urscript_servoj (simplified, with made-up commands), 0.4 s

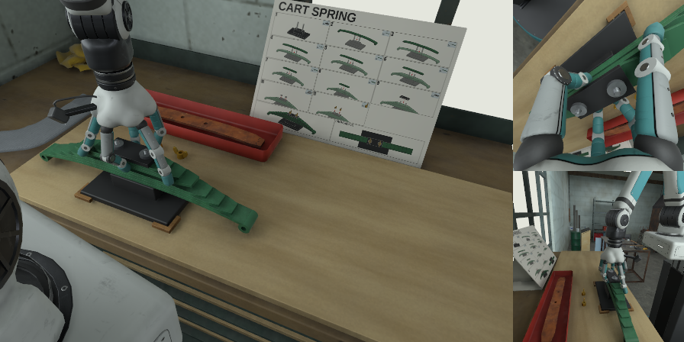R joints -33 25 126 -1 30 27, 411 229 103, 0 -1 -100, 99 13 0, 33, tips 0 -30 146, 95 -33 143, 14 17 146, -14 17 147, -91 -31 144. Torso joints 766. Base. Camera 62 -237 546, 65 38 -66, 52 -85 2
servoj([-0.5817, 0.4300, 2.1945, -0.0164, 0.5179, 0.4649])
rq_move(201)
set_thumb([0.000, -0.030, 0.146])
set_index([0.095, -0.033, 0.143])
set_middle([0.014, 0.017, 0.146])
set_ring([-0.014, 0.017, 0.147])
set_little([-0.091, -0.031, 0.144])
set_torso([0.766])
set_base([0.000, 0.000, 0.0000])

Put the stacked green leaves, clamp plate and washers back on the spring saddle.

servoj([-0.5804, 0.4328, 2.1932, -0.0125, 0.5190, 0.4610])
rq_move(225)
set_thumb([0.000, -0.001, 0.128])
set_index([0.100, -0.032, 0.140])
set_middle([0.016, -0.006, 0.135])
set_ring([-0.017, -0.008, 0.135])
set_little([-0.090, -0.030, 0.145])
set_base([0.000, 0.000, -0.0001])
